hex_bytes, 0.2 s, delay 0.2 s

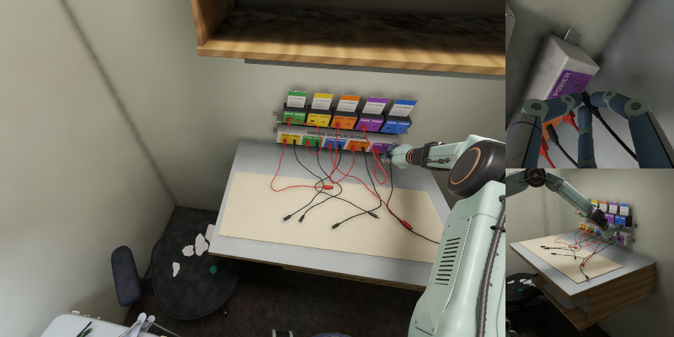R 579 645 615, 6 70 71, -4 71 -70, 11, tips 0 -19 147, 13 2 144, -7 -3 141. Base. Head 8 50. Camera 1554, 0 77 64, 100 0 0

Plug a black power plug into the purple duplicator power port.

8007E7813800800800EC4800800800800800800800800800800800800800800
